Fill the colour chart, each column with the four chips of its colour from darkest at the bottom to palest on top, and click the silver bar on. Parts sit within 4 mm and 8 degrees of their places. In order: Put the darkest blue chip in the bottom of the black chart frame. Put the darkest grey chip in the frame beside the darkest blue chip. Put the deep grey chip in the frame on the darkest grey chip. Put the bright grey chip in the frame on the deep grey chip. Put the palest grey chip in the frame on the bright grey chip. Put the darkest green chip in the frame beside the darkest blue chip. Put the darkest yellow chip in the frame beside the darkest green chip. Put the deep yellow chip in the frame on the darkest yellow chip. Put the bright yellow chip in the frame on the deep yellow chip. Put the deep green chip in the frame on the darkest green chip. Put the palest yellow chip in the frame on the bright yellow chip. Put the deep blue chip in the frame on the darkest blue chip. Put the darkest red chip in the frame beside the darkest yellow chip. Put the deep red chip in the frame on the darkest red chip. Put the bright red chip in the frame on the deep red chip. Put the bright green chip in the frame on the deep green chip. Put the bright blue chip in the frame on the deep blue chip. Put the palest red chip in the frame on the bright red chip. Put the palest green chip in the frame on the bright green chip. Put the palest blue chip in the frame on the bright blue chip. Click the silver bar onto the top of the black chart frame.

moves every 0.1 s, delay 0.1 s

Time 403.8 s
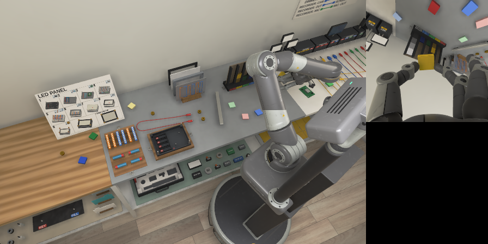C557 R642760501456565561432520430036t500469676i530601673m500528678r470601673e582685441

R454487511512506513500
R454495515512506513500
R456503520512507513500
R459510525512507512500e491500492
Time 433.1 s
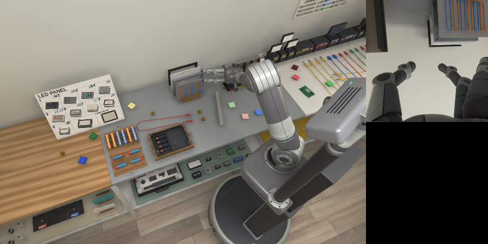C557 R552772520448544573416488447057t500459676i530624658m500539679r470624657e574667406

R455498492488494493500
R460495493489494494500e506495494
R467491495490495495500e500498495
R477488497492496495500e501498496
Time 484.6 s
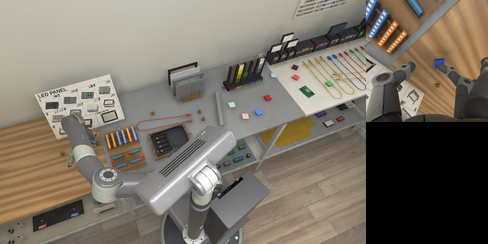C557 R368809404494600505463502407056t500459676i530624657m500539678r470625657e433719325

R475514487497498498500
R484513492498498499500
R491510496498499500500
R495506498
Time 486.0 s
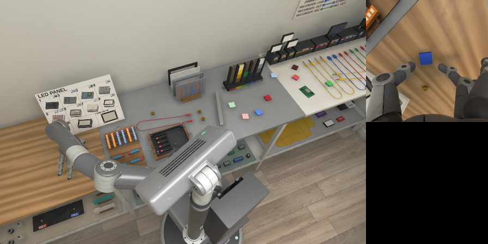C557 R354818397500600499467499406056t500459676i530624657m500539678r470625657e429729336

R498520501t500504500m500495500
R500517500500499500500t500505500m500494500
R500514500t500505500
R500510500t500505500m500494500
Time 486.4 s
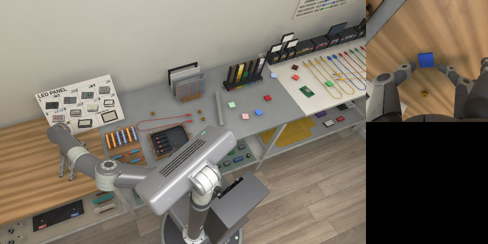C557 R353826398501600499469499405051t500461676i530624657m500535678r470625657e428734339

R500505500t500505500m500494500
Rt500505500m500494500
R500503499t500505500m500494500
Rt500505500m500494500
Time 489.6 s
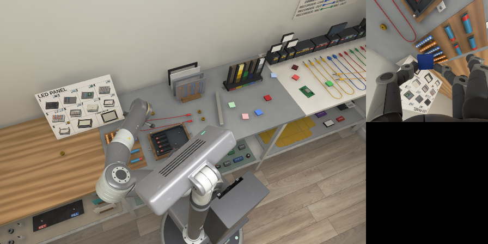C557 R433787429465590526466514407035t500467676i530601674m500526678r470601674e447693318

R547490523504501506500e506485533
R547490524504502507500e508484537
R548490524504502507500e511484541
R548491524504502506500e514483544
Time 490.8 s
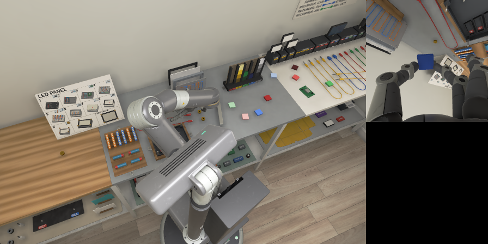C557 R495774462443568546453519414035t500467676i530601674m500526678r470601674e471675375

R544493522504504507500e538500536
R544493523504504506500e539501534
R545493523504504506500e540503532
R547494524504505507500e541506531
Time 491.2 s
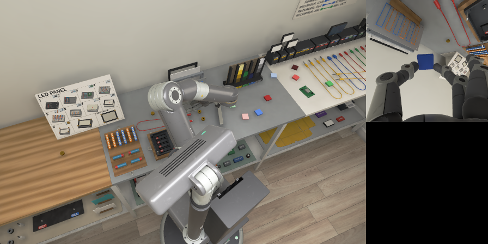C557 R514771472439559553447519417035t500467676i530601674m500526678r470601674e487675391

R547494524504505507500e542508528
R547494525505505507500e542509525
R547494525505506507500e542511523
R547495524505506507500e541512520
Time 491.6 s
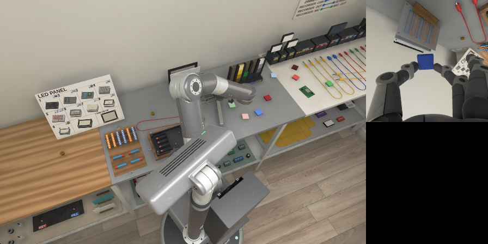C557 R535768483437549560439517422035t500467676i530601674m500526678r470601674e506678404

R546495524505506506500e541513517
R546496525505506506500e540515515
R546496525505506507500e539517514
R546496525505507507500
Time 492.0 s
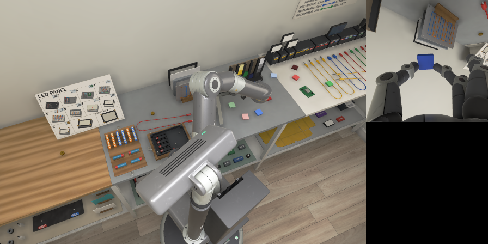C557 R556766495438538568431516429035t500467676i530601674m500526678r470601674e524684412

R546496525505507507500
R545497525505507506500
R545498526505507506500
R545499527505508507500
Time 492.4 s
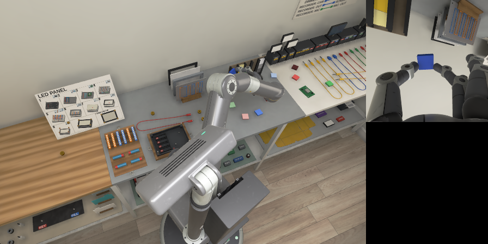C557 R576764506441527576424513437035t500467676i530601674m500526678r470601674e542693417

R545499528505508507500e532527507
R544500528506508506500e530530507
R542502529506508506500e529533506
R542504531506508506500
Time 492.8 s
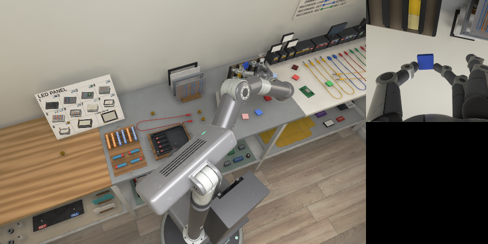C557 R597763519447515583417509445035t500467676i530601674m500526678r470601674e557705420

R540506533505508506500
R537510535505509506500
R527514536506508506500
R516518535505507505500
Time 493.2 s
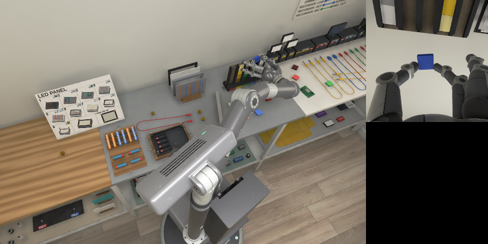C557 R615765534455503589411505455035t500467676i530601674m500526678r470601674e571723421

R506518530503506503500
R497514523502505502500
R494510516502503502500
R494507510501502501500
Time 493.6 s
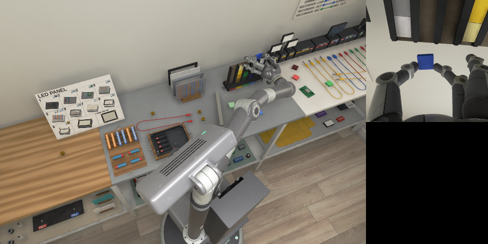C557 R620772546462496592408502462035t500467676i530601674m500526678r470600674e576740422

R497504505
hold
hold
hold
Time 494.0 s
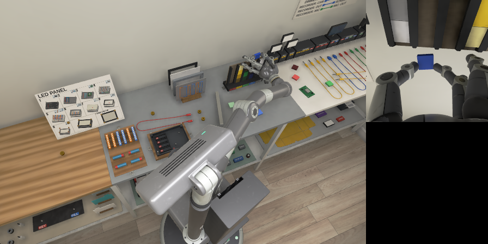C557 R618773549463495593407501463035t500467676i530601674m500526678r470600674e575743422

hold
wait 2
R501505500
R501509500501500499500
R501510499
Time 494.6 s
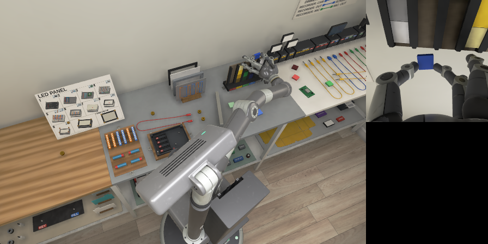C557 R618774549463495593407501463035t500467676i530601674m500526678r470600674e575743422

R499506500
R498503499
R498502499499500502500
R500501501497500508500
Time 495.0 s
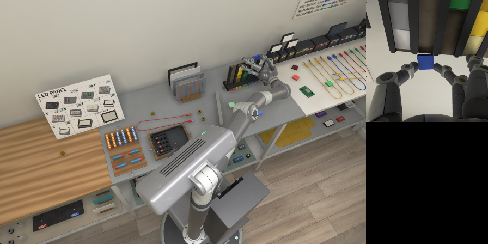C557 R618778549463494593407502463035t500467676i530601674m500526678r470600674e576746422

R502501502495499511500
R502501502497499508500
R500501502499500503500
R499502502499500500500
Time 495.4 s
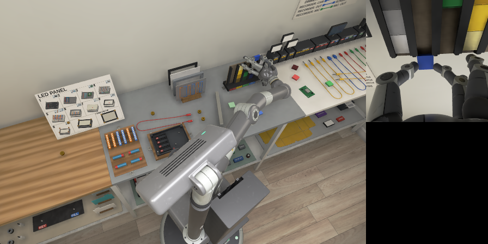C557 R619778549463494593408489463035t500467676i530601674m500526678r470600674e577748421

R499502501498500499500
hold
hold
R500500500
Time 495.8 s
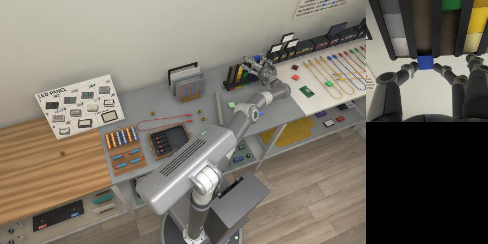C557 R619779550463496593408489463035t500467676i530601674m500526678r470600674e577748422

hold
hold
hold
R500501500
R500502500t500504499m500494498
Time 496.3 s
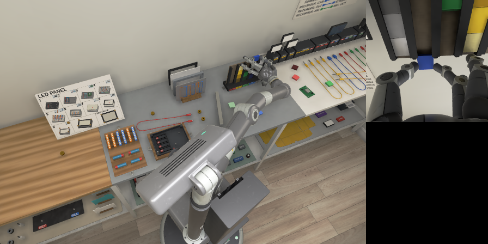C557 R619779550463497593408489463035t500467676i530601674m500526678r470600674e577748421

R500502499t500501500m500498500
R499501499t500499500m500501500
R499501500t500498500m500502500
R500500499t500497500m500503500
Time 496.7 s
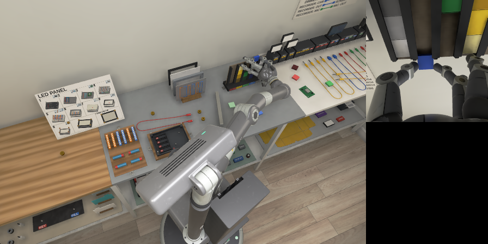C557 R619780550463496593408489463037t500466676i530601674m500526679r470600674e577748421

R503495492499500499500t500496500m500504500
R504489485497500499500t500491500i500512493m500511500r500512493
R503480477493500497500t500495500i500516490r500516490
R500473472490499495500i500516489r500516490
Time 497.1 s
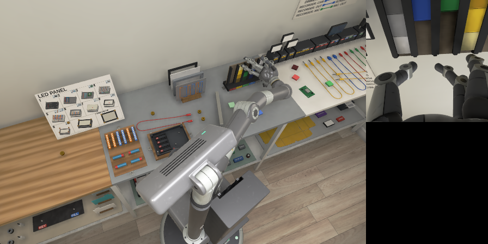C557 R620778547464499593408489464046t500462676i530603673m500531679r470603673e576742422

R495467469487499494500i500513490r500512491
R491466468485499494500i500509493r500509493e469442498
R485466468485499493500i500506495r500505496e464447497
R481468469485499493500i500503497r500504496
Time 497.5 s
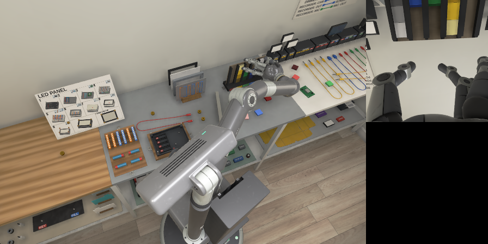C557 R618765533464518592407490465056t500459676i530621660m500539679r470620661e565716422

R483469476486499494500
R488471485488499495500r500503497
R494478493491498497500
R497484498495499498500
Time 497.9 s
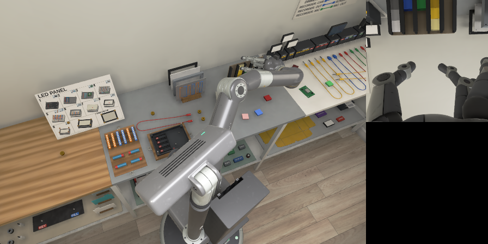C557 R612752522466538586406492467056t500459676i530624657m500539679r470621661e551699419

R500491500
Rr500504496
R500500500499499500500
hold
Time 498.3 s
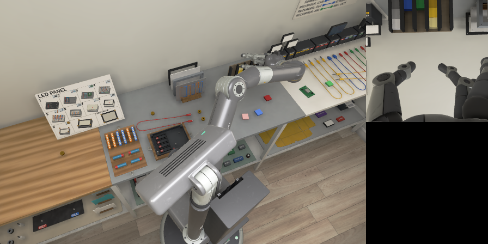C557 R611748522466543584406492466056t500459676i530624657m500539679r470622659e550696418

R499500500500500500500
Rr500503498
R500499500
B499500500
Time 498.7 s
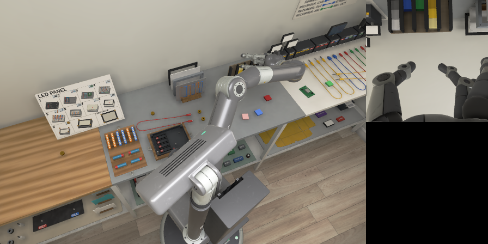C557 R611748522466543584406492466056t500459676i530624657m500539679r470623659e550697418

B490500500
B477500500
B467500500
B467500499
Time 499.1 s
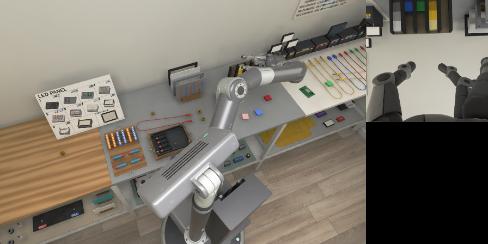C557 R613749519466543583406492466056t500459676i530624657m500539679r470624657e553697414

B478500499
B492500501
B500500507
B501500515
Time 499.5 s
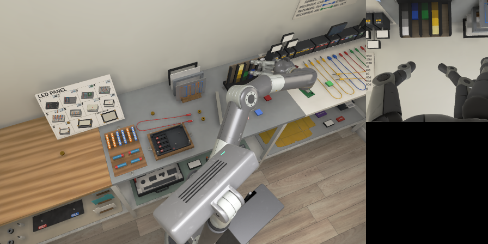C557 R620748510466543584406492466056t500459676i530624657m500539679r470625657e559697406

B500500523
R500499499 B500500530
R498500500 B500500537
B500500544
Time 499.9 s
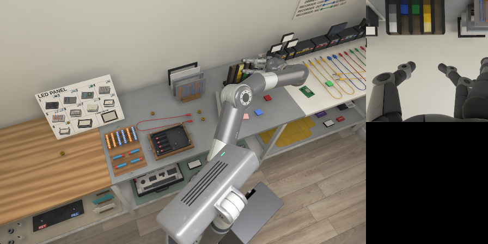C557 R607748515461543581409492460056t500459676i530624657m500539679r470625657e553697407

R499500500 B500500550
B500500556
R499500500 B500500562
B500500567
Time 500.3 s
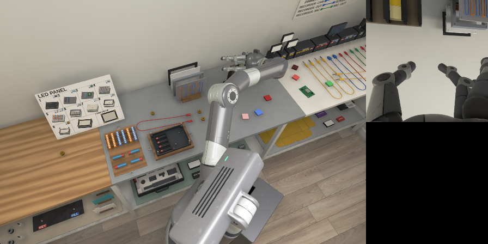C557 R576748523449543574416492447056t500459676i530624657m500539679r470625657e539697408

R499499500 B500500571
R499499500 B500500575
B500500578
B500500580
